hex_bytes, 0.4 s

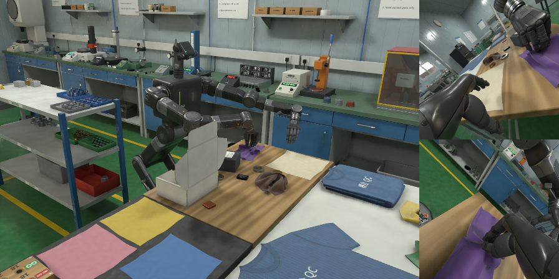R 237 795 1944, -1 100 0, 45 1 89, 0, tips 15 35 125, 21 49 125, 4 51 126, -12 47 122, -28 48 109. L 487 780 1973, -12 94 -33, 28 35 89, 96, tips 15 10 123, 21 -102 126, 4 -103 125, -13 -104 122, -28 -102 103. Base. Camera 1659, 0 36 93, 100 -1 0

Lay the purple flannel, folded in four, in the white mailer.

7FD7FF7A6800800800FFF800800800800800800800800800800800800800800800800800800800800800000800800800800800800800800800800800800800800800800800800
